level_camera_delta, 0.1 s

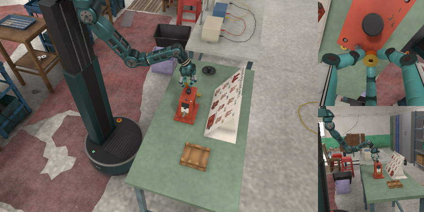R 147 1026 1088, 0 100 0, -95 0 32, 26, tips 0 -21 152, 18 10 152, -19 11 153. Base. Camera 1233, -2 75 66, 100 2 0

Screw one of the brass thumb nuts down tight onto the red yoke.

R499500500500500500482t500517492i479488488m522488487 B500500500
